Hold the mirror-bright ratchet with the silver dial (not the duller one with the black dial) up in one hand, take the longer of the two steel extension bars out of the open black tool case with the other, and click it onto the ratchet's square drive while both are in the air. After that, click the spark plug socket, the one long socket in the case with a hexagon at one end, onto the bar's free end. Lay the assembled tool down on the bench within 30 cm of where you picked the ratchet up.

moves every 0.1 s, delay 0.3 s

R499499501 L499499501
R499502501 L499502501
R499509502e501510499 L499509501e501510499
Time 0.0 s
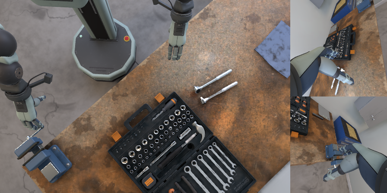C583 R412676256500600499495499400081t513490603i518589604m503590605r489590602e369614331 L523683318499600500505500600081t513510603i518411604m503410605r489410602e476601346

R499518502e500519499 L499517501e500519499
R499523501e500524499 L499523502e501524499
R498525501e500524498 L499525502e502523498
R498523501e500523499 L499523501e501522498
R499518501e501521500 L499518501e499521500
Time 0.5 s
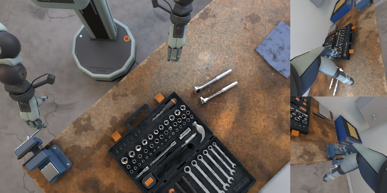C583 R412683256500600500495500400081t513490603i518589604m503590605r489590602e369621331 L523690318499600500505500600081t513510603i518411604m503410605r489410602e476607346

R499510502e502517501 L499510502e497517501
R499503502
hold
hold
hold
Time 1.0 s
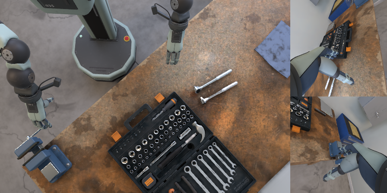C583 R412691256500600500495500400081t513490603i518589604m503590605r489590602e369630331 L523698318499600500505500600081t513510603i518411604m503410605r489410602e476616346

hold
Rt504502501i500502499
Rt528520501i501511495m500507499r500503499
Rt548546491i503519490m500518495r499510496
Rt545568474i504528480m500527490r497520490
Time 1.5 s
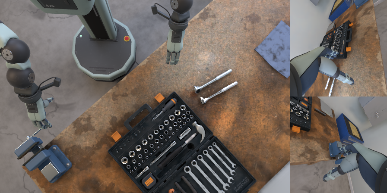C583 R412691256500600500495500400081t513490603i518589604m503590605r489590602e369630331 L523698318499600500505500600081t513510603i518411604m503410605r489410602e476616346

Rt514575461m500526487r497523486
Rt488557467i502513488m500520486
Ri501505495r498510492
Rt488511495i501501498m501504496r499505496
Rt496502500i499486509m501493505r500499500
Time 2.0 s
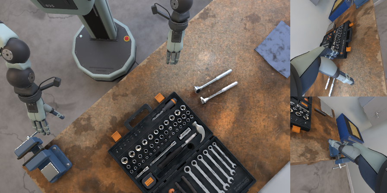C583 R412691256500600500495500400032t562575568i522617586m503622592r487614589e369630331 L523698318499600500505500600081t513510603i518411604m503410605r489410602e476616346

Rt502498502i498466511m501472513r501483510
Rt501498502i498457504m500455509r502463510
Rt501498502i498467496m500458500r503456501
Rt501498502i499484495m500474495r502466493
Rt503497501i500494497r501483493
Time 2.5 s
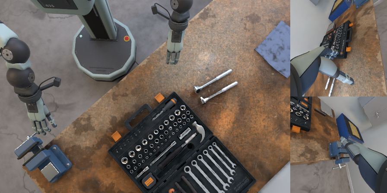C583 R412691256500600499495500400004t551584564i520594595m504608598r486608593e369630331 L523698318499600500505500600081t513510603i518411604m503410605r489410602e476616346

Rt503497501i500497498m500495497
hold
L502500498500499500500t500497501i500503501m500503500r500504500
L507503494500497500500t500494501i500507501m500507500r500507500
L515507487500494500500t500490501i500510501m500510500r500510500
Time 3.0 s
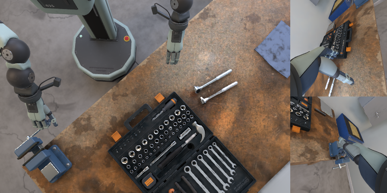C583 R412691256500600499495500400000t554581567i519568589m504571594r489566589e369630331 L523698318499600500505500600081t513510603i518411604m503410605r489410602e476616346

L525511480499492500500t500489500i500510500m500511500r500510500
L532514474499490499500t500489500i500510500m500511500r500511500
L535516472499488499500t500489500i500510500m500511500r500511500
L535516471499487499500t500489500i500510500m500511500r500511500
L536516470499487500500t500489500i500511500m500511500r500511500
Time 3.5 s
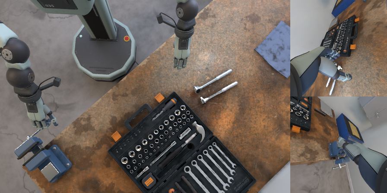C583 R412691256500600499495499400000t554580567i519568588m504571593r489566589e369630331 L533702310499600500493500600060t513497605i518425605m503424605r490424602e483620341

L536515470499487500500t500496500i500502500m500501500r500505500
L537515470499487499500t501484497i500508499m500504499r500505500
L537516470499487499500t499500500i500503500m500503500r500502500
L537516471499487499500t500499500r500502500
L534518472500488499500t500492499i500506499m500503500
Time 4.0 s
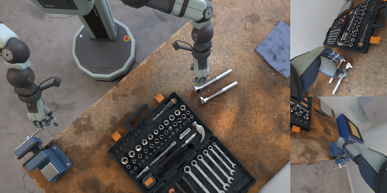C583 R412691256500600499495499400000t554580567i519568588m504571593r489566589e368629331 L553711294499600500471500596035t513483604i518436605m503435605r490437602e495630333

L530521475500490499500t500501500i500501500m500501500
L524525480499492499500t500502500i500499500
L517529486499495500500t500505501
L510527491
L506521495499499499500
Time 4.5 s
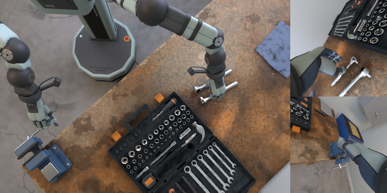C583 R412691256500600499495499400000t554580567i519568588m504571593r489566589e368629331 L570723279500600500453500588027t513480604i518441605m503439605r490439602e506644328

L503512498
L499505500
hold
hold
hold
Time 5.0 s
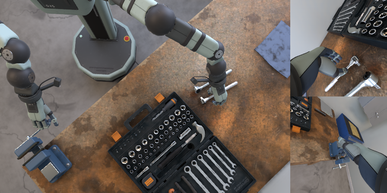C583 R412691256500600499495500400000t554580567i519568588m504571593r489566589e368629331 L573733276500600499451500587030t513482605i518440605m503439605r490439602e510651326

hold
hold
L498497502
hold
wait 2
L498507502
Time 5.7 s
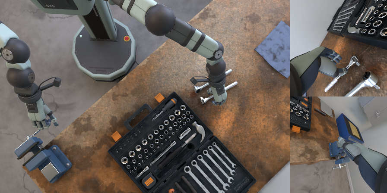C583 R412691256500600500495500400000t554580567i519568588m504571593r489566589e368629331 L573733276500600499451501587030t513482605i518440605m503439605r490439602e510651326

L497514502
L497517503
L497515502
L498509502
hold
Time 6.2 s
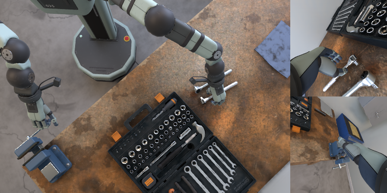C583 R412691256500600499495500400000t554580567i519568588m504571593r489566589e368629331 L573737277500600500451501587030t513482605i518440605m503439605r490439602e510653325

hold
hold
hold
L499499501
L499501501
L499502501
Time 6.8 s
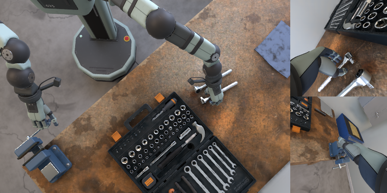C583 R412691256500600499495499400000t554580567i519568588m504571593r489566589e368629331 L572740277500600499451501587030t513482605i518440605m503439605r490439602e511655324

L499503501
L498503502
L498504502
L499503501
L500503501
L499503501
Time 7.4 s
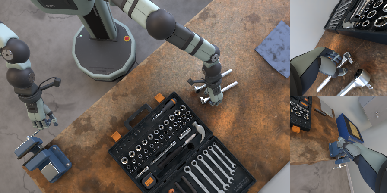C583 R412691256500600500495500400000t554580567i519568588m504571593r489566589e368629331 L572742277500600499451501587030t513482605i518440605m503439605r490439602e511656324

L499503501
L499499501
hold
L499499501
hold
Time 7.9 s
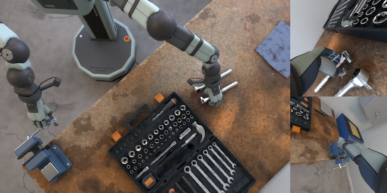C583 R412691256500600499495499400000t554580567i519568588m504571593r489566589e368629331 L572744277500600499451501587030t513482605i518440605m503439605r490439602e511657324

hold
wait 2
L499498501500501500500
L500496501
L501496501
L501496501
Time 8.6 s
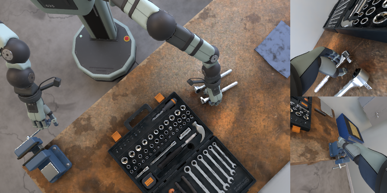C583 R412691256500600500495500400000t554580567i519568588m504571593r489566589e368629331 L572743277500600500452500588030t513482605i518440605m503439605r490439602e511657324

L500497501501500500500
hold
hold
Lt500497500i500502500m500501500r500502500
Lt500494500i500505500m500505500r500505500
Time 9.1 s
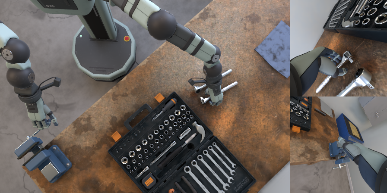C583 R412691256500600499495500400000t554580567i519568588m504571593r489566589e368629331 L573742277500600501452499588030t513482605i518440605m503439605r490439602e512657324

Lr500505500
Lt500495500i500505500m500505500r500505500
Lt500496500i500505500m500505500r500505500
Lt500496500i500505500m500505500r500505500
Lt500495500i500505500m500505500r500505500
Lt500495500i500505500m500505500r500505500
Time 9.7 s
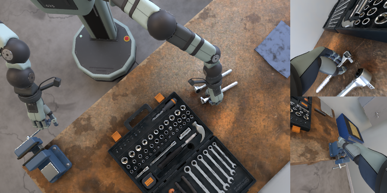C583 R412691256500600499495500400000t554580567i519568588m504571593r489566589e368629331 L573742277500600501452499588018t513475605i518445605m503445605r490445602e512657324

Lt500495500i500506500m500505500r500505500
Lt500500499i500501500m500505500r500505500
Lt500492497i500504498m500501499r500501499
Lt501484494i499507497m500502498r500502499
Lt502478492i499510496m500503497r500503499
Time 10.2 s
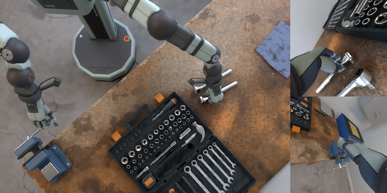C583 R412691256500600499495500400000t554580567i519568588m504571593r489566589e368629331 L573742277500600501452499588008t513472605i518451606m503451606r489452603e512657324

Lt502480492r500502499
Lt502481493m500505498r501503499
hold
Lt501482493
hold
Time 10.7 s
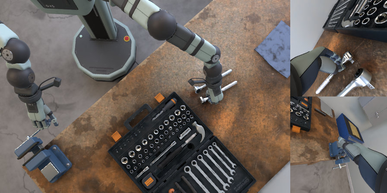C583 R412691256500600500495500400000t554580567i519568588m504571593r489566589e368629331 L573743277500600501452499588006t513470604i517452605m503451605r489452602e512657324

hold
hold
L498497501
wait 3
R500500502500500498500 L499494502498500503500
R501500502501499497500 L500489502496500505500
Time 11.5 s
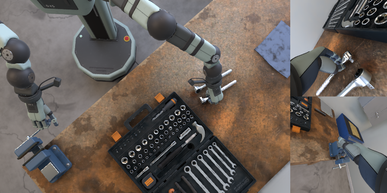C583 R412691256500600500495500400000t554580567i519568588m504571593r489566589e368629331 L573742277500600501452499588006t513470604i517452605m503451605r490452602e512657324

R503501502501499495500 L501486502495500508500
R505501501501498493500 L500484502495500509500
R506502501502498491500 L500483503495500510500
R507502501503497489500 L500482502494500510500
R507503501503497488500 L501483502494500510500
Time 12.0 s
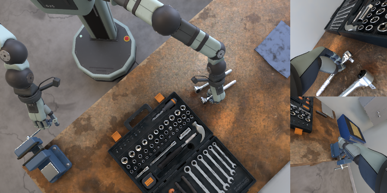C583 R414691256506600501496501400000t554580567i519568588m504571593r489566589e367630330 L573739277491600496452500588006t513470604i517452605m503451605r490452602e515656328

R508503502503497487500 L501484502494500509500
R508503501503497487500 L500485502494500509500
R508503501503497488500 L500485502494500510500
R509503501503497488500 L500485502495500510500
R509503502503497488500 L500485502495500510500
